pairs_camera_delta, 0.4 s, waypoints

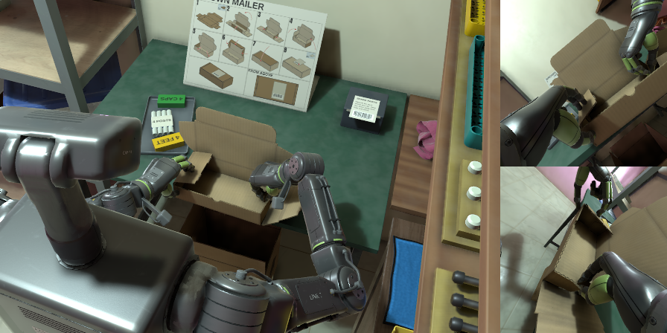R 39 81 1309, 5 56 82, -86 -40 32, 0, tips 13 40 123, 18 52 124, 7 51 123, -10 43 56, -22 41 51. L -177 38 1288, 28 20 94, -44 89 -6, 53, tips 15 -14 124, 24 -84 125, 6 -79 125, -10 -40 64, -21 -40 58. Base. Camera 1889, 2 -66 -75

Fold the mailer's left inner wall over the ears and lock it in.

R: position x=+0 y=+5 z=+5 rotation rx=-2.6 ry=-1.0 rz=+0.4 thumb thumb_x=+5 thumb_y=+8 thumb_z=-2 index index_x=+4 index_y=-6 index_z=-2 middle middle_x=+0 middle_y=+0 middle_z=+1 ring ring_x=+0 ring_y=-1 ring_z=+0 little little_x=+0 little_y=+1 little_z=+0 | L: position x=-7 y=-2 z=-1 rotation rx=+0.0 ry=-18.5 rz=-10.5 grip=-8 thumb thumb_x=+0 thumb_y=-4 thumb_z=+0 index index_x=+0 index_y=+4 index_z=+1 middle middle_x=+0 middle_y=+2 middle_z=+0 ring ring_x=+0 ring_y=-1 ring_z=-3 little little_x=+1 little_y=+0 little_z=-3 | base forward=+0 left=+0 turn_left=+0.0
